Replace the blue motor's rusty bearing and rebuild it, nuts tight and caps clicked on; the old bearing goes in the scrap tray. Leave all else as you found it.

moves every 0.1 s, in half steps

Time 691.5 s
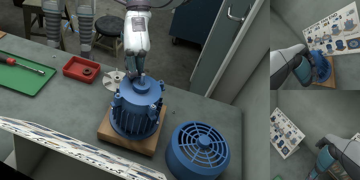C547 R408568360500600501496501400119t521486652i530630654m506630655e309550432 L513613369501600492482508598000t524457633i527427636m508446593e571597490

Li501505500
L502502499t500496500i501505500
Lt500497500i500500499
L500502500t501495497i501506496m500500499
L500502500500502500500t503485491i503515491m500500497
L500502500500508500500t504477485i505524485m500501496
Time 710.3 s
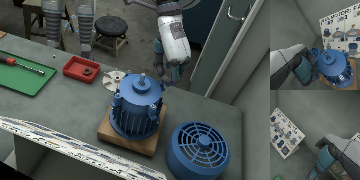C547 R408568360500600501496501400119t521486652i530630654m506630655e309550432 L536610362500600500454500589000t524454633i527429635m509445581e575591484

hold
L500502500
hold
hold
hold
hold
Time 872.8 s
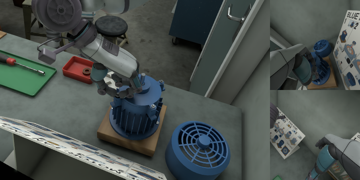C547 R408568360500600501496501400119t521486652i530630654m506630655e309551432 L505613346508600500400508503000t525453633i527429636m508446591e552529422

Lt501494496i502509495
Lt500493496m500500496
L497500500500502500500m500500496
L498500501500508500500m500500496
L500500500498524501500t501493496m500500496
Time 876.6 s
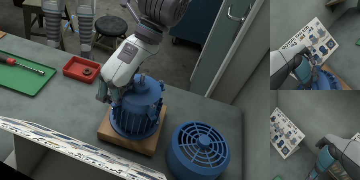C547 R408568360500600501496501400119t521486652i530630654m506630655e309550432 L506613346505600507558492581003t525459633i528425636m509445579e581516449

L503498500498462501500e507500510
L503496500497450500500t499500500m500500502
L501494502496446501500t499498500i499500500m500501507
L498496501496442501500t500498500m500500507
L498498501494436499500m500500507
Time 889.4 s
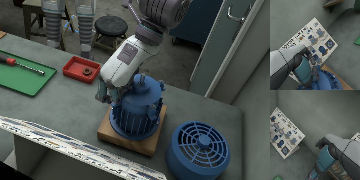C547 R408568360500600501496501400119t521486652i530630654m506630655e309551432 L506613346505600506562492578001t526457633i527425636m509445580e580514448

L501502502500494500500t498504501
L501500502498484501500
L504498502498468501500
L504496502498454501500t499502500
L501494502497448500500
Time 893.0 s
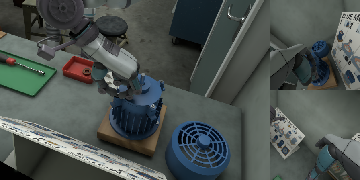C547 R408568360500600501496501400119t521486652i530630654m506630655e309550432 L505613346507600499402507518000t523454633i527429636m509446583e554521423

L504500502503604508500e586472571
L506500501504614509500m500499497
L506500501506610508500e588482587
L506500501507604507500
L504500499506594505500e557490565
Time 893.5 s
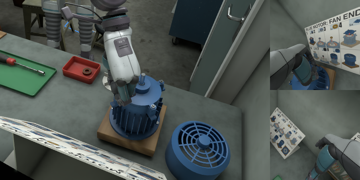C547 R408568360500600501496501400119t521486652i530630654m506630655e309550432 L505613346501600502462499592000t524454634i528430636m509445579e575516442

L504500499505580506500
L503500500505572504500e523486532
L503500500505568504500e509472516
L503500500504562502500
L503500500503554500500
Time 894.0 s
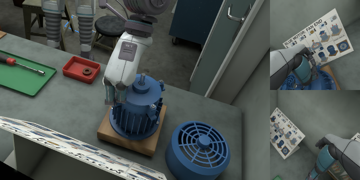C547 R408568360500600501496501400119t521486652i530630654m506630655e309550432 L505613346503600506528494596000t524454634i528430636m509445579e580511448

L503500500503552500500
L503500500503546500500
L503500500503540500500
L503500500501526502500
hold
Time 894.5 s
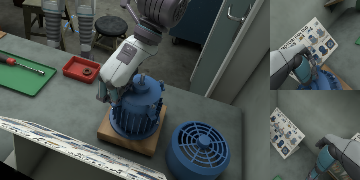C547 R408568360500600501496501400119t521486652i530630654m506630655e309550432 L505613346505600506562492578000t524454634i528430636m509445579e579512448

hold
Lt501493496i501507496m500499499
Lt500497498i500503498
Lt500501500i500499500m500501500
Lm500501501
Lt500502500i500499500
Li500499500
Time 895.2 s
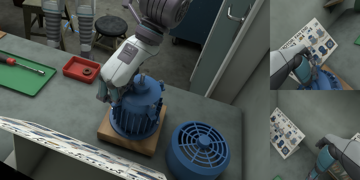C547 R408568360500600501496501400119t521486652i530630654m506630655e309550432 L506613346505600506562492578000t525454633i527428636m509445579e580512448

Lt500504500i500497500
Lt500505501i500497500
Lt500506501
Lt499505501
hold
L503500500500494500500t498504501
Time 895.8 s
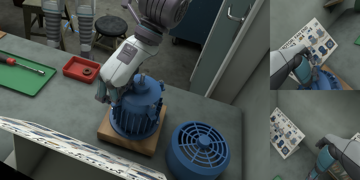C547 R408568360500600501496501400119t521486652i530630654m506630655e309550432 L505613346505600506562492578002t525458633i527425636m509445579e579512448

L504500502500488500500
L504500502498474501500t498504501e507500510
L504498502498458501500
L504494502497450502500
L501492502496448501500t500498500m500500503
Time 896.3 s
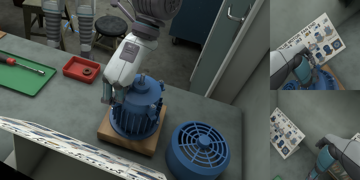C547 R408568360500600501496501400119t521486652i530630654m506630655e309550432 L506613346502600507537493593006t523462634i527425636m509445579e581512449

L498496501494442499500t501497499m500500507
L497498500494436499500t501496499m500501509
L497500500494436499500i499500499m500501509e487508482
L497500500493430497500
L496498501492416496500m500499504e463508452
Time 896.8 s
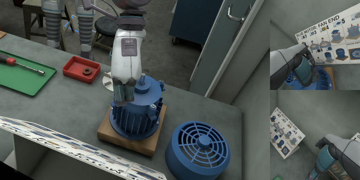C547 R408568360500600501496501400119t521486652i530630654m506630655e309550432 L506612346499600502479497598002t524458634i527425635m509446591e579514447

L497502502493406493500
L494502502494396492500e424510419
L492498499495388489500
L492500499497396490500e405516416
L493510500500412490500
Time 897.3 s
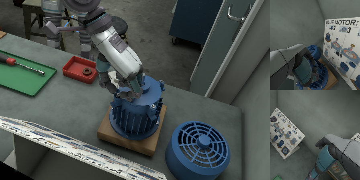C547 R408568360500600501496501400119t521486652i530630654m506630655e309550432 L505612346503600497408504539002t524458633i527425635m509445593e560518428

L494506499501434492500
L497506502504454495500
L498502501502476496500
L498500501502492496500
L498500501502498499500
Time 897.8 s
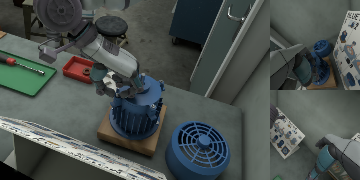C547 R408568360500600501496501400119t521486652i530630654m506630655e309550432 L505613346508600499400508503002t524458633i527425635m509445593e551523421

hold
Lt500499500i500501500
Lt500495500i501505500
hold
Lt500496500i501505500
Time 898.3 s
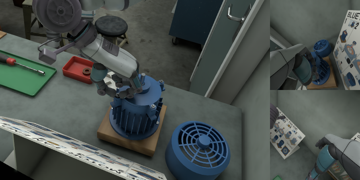C547 R408568360500600501496501400119t521486652i530630654m506630655e309550432 L505613346508600500400508503000t524454634i527428636m509445593e551523421

L500500500t500496500i500499500
Lt500500499i500502499
Lt500497497i500505497m500501498
Lt500495496i501508496m500501496
Lt501493496i502509495
Li502509496m500500496
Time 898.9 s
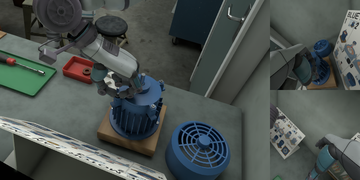C547 R408568360500600501496501400119t521486652i530630654m506630655e309550432 L505613346508600500400508503000t524454633i527429636m509446589e551523421

L500500500500502500500m500500496e499492498
L500500500500506500500m500500496
L500500500500516500500m500500496
L502500499501548504500
L503500500502582506500m500500496e564474548
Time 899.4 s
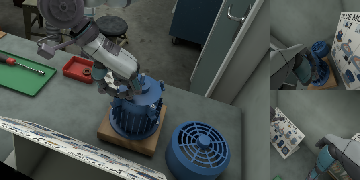C547 R408568360500600501496501400119t521486652i530630654m506630655e309550432 L505613346506600499402507521000t524454633i528429636m509446584e555521423

L506500501503604508500
L506500501504612509500e594478585
L506500501506610508500m500499498
L506500501507604507500e571488577
L504500499506592505500
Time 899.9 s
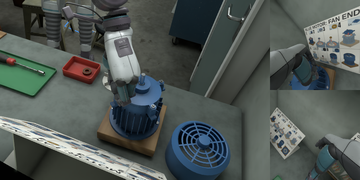C547 R408568360500600501496501400119t521486652i530630654m506630655e309550432 L505613346501600502463499593000t524454633i528429636m509445580e575515442

L504500499504578505500e538490546
L504500499505568504500
L503500500505566504500e509474516
L503500500505560504500
L503500500504552502500
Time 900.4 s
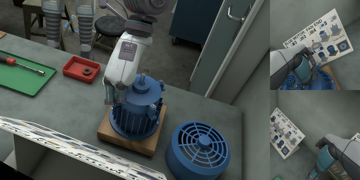C547 R408567360500600500496500400119t521486652i530630654m506630655e309550432 L505613346502600506528494596000t525454633i528429636m509445579e579510448

L503500500503550500500
L503500500503546500500
L503500500503540500500
L503500500501526502500
hold
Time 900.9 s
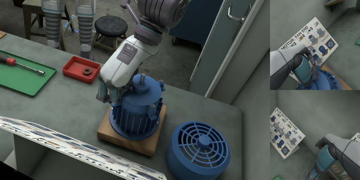C547 R408568360500600501496501400119t521486652i530630654m506630655e309550432 L505613346505600506562492578000t525454633i528429636m509445579e579512448

L503500500500502500500
hold
Li501507496m500499499
Lt500497498i500503498
Lt500501500i500499500m500501500
Lm500501501
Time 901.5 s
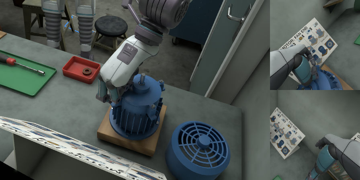C547 R408568360500600501496501400119t521486652i530630654m506630655e309550432 L506613346505600506563492578000t525454633i528428636m509445579e579512448

Li500499500
Lt500502500i500499500
Lt500503500i500498500
Lt500505500i500497500
hold
Lt499505501
hold
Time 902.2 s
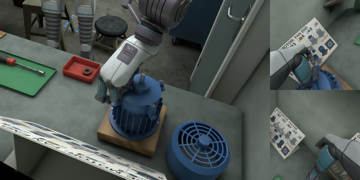C547 R408568360500600501496501400119t521486652i530630654m506630655e309550432 L505613346505600506562492578001t526457633i528425636m509445579e579512448

L503500500500496500500
L503500500500488500500e506510505
L503500500498474501500
L504498502498460501500t499502501
L503490500497450502500
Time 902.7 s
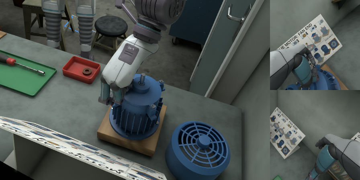C547 R408568360500600501496501400119t521486652i530630654m506630655e309551432 L506613346503600507547492588005t525460634i528425636m509445580e580512449

L500494503496448501500t500498500m500501505e500492503
L497500502497444500500m500500507
L497498500494438499500i499501499m500500507
L500504500493436497500m500500508
L500502500493430497500e480510472
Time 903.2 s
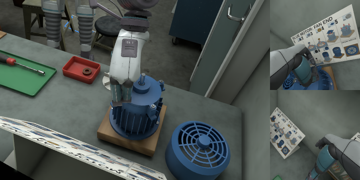C547 R408568360500600501496501400119t521486652i530630654m506630655e309550432 L506612346499600504494496600002t525458634i527426635m509446588e580514448

L497500502493418497500m500500505
L494500502494408495500e447506437
L494502502494396492500
L493500500495388489500e407512409
L493504500499396488500
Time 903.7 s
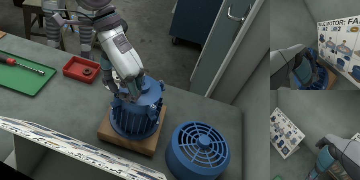C547 R408568360500600501496501400119t521486652i530630654m506630655e309550432 L506612347501600497418503557002t525458634i527426635m509446593e565516432

L492504499500410490500e414522429
L494510502503432490500
L496506501503452493500
L498502501502474496500
L500502503503490498500
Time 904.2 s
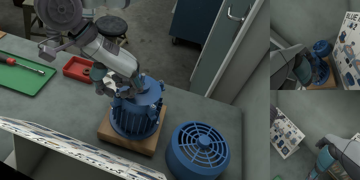C547 R408568360500600501496501400119t521486652i530630654m506630655e309550432 L505613346507600499400507504002t525458634i527426635m509446593e551522421

hold
hold
Lt500499499
Lt499495499i500504500
hold
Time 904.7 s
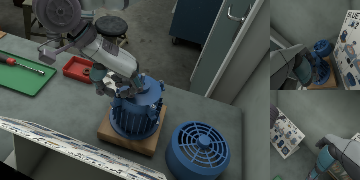C547 R408568360500600501496501400119t521486652i530630654m506630655e309550432 L505613347508600500400508503000t524457633i527426635m509446593e550522420

Lt500496500i501504500
Lt500497500i500499500
Lt500502500i500501500
L499502498t501494496i501508496m500500498
Lt502485491i503517490m500501496
Lt504477486i505524484
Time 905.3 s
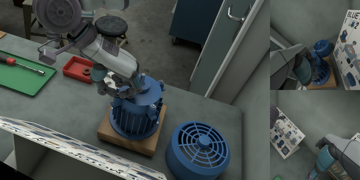C547 R408568360500600501496501400119t521486652i530630654m506630655e309550432 L505613346508600500400508503000t524453632i529429636m509446591e550522420

Lt504476485i503524483m500500496
Lt505475485i500524483m500500496
L500500503m500500496
Li504525482m500500496
Lm500500496
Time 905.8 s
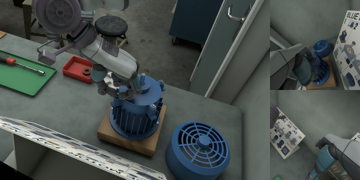C547 R408568360500600501496501400119t521486652i530630654m506630655e309550432 L505613346508600500400508503000t521453633i528429636m509446585e550522420

hold
L499502506500506500500t508475484m500500496
L499502506500514500500
L502502506500542503500e535480524
L505502506502576506500m500498499
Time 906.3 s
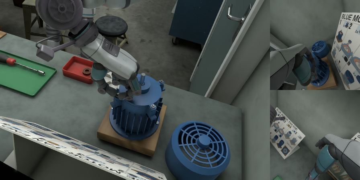C547 R408568360500600501496501400119t521486652i530630654m506630655e309550432 L505613346507600498402507518000t521453633i528429636m509446580e553520422

L506502505503592508500e579474562
L506502505505594506500e579478569
L508502504505592506500e577486573
L508502504506590508500e571490575
L510502503507590507500e563492570
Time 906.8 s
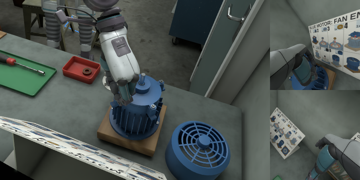C547 R408568360500600501496501400119t521486652i530630654m506630655e309550432 L505613346501600500449500586000t521453633i528430636m509444579e572515439

L508502501506590505500e550492560
L508502501505582504500t509474483i505524483
L508502501505574504500e520478528
L508502501507566503500
L507502500504558502500
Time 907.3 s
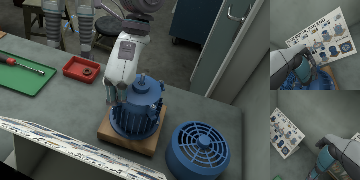C547 R408568360500600501496501400119t521486652i530630654m506630655e309550432 L505613346502600506520494598000t522454634i527430636m509444579e579510448

L507502500503554500500e501492502
L507502500503550500500
L506502498501544502500
L506502498501536502500
L506502498501522502500
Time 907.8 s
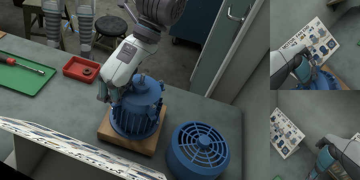C547 R408568360500600501496501400119t521486652i530630654m506630655e309551432 L505613346505600506560492580000t523454634i527429636m509444579e579511447

hold
L504502499
hold
Lt504479487i504519488
Lt501492496i501507496
Lt499500500i500499500
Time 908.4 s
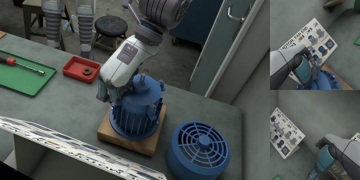C547 R408568360500600501496501400119t521486652i530630654m506630655e309551432 L505613346505600506563492578000t525454634i527430636m509444579e579511447

Lt500501500
hold
Lt500502500i500498500
Lt500505500i500496500
Lt499506500
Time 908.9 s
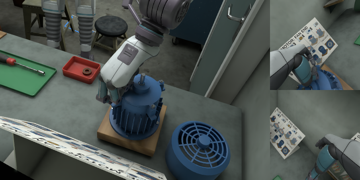C547 R408568360500600501496501400119t521486652i530630654m506630655e309551432 L506613346505600506562492578000t525456633i527426636m509444579e579511447

Lt499506500
Lt499505501
Lt499505501
L504502502500500500500
hold
L504502502500494500500t498505502e505506506
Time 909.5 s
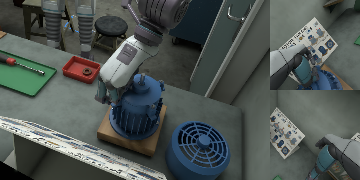C547 R408568360500600501496501400119t521486652i530630654m506630655e309551432 L505613346505600506562492578003t526458633i527425636m509444579e579511447

L504500502498484501500e508510511
L504498502498470501500e513518515
L504498502497456502500t498503501
L502498503497448502500t499499500m500501503
L500490500496446501500t500496499m500501506
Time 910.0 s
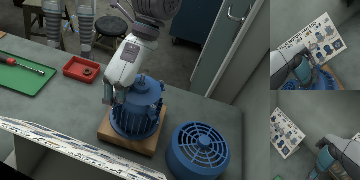C547 R408568360500600501496501400119t521486652i530630654m506630655e309551432 L506613346502600507535493594008t523463635i527425636m509444580e581514450

L498496501496442498500i500501500m500500507
L498500501494436499500t501497499m500500508
L497498500492434499500m499500507
L498500501493426497500m499501506e473506465
L497500500494412495500t500499500
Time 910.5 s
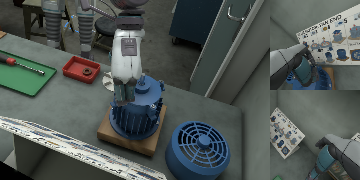C547 R408568360500600501496501400119t521486652i530630654m506630655e309551432 L506612347498600502474498597002t524458633i527426636m508446591e579517447

L494500499493402493500e439508428
L493504500493392490500
L493502500496390488500e406518410
L493502500499400488500
L493502500500418490500e422520436
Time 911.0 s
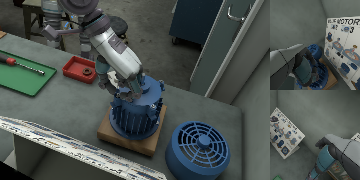C547 R408567360500600500496500400119t521486652i530630654m506630655e309550432 L505612346504600497406505534002t524458634i527426636m508446593e560521428

L494510502503440493500
L497506500504462495500
L499498498503480498500
L498500501502494499500
hold
